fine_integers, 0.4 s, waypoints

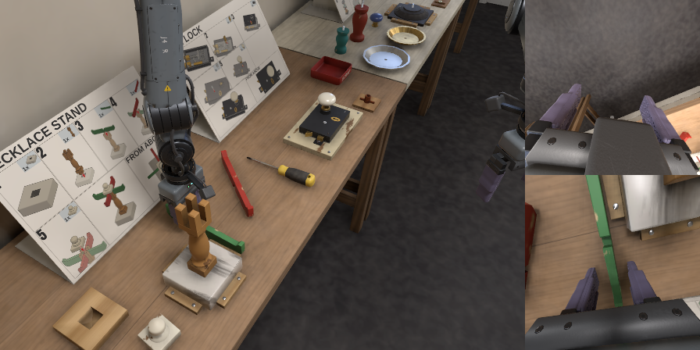R 95 -596 805, 0 0 -100, 61 -79 0, 46. L 390 -36 994, 0 0 -100, 0 -100 0, 94. Base. Camera 776 -645 1580, -67 23 -70, 33 95 0
9507,-59555,80534,-29691,-10185,-13,4582,39032,-3640,99414,-31413,1,2,9400,0,0,0

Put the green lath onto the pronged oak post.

9518,-59579,77801,-29733,-10112,-49,4582,39034,-3645,99415,-31416,1,0,9400,12,-5,4
